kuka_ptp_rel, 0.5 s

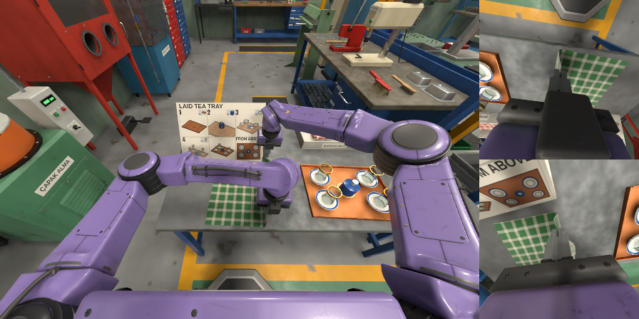R joints 108 20 59 73 88 83 25, 602 -115 942, 5 0 -100, -6 -100 0, 2. L joints 83 4 93 103 -60 -114 -48, 344 -98 943, 1 -1 -100, 6 100 -1, 3. Torso joints 753. Base. Head 0 50. Camera 127 0 1465, 64 0 -77, 0 -100 0

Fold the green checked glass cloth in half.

R: PTP_REL {A1 -2.79, A2 -9.91, A3 1.92, A4 -6.94, A5 -0.53, A6 -0.93, A7 4.72}
R: GRIP(4.2)
L: PTP_REL {A1 -1.43, A2 13.87, A3 0.28, A4 11.15, A5 -0.90, A6 0.27, A7 -2.91}
L: GRIP(4.2)
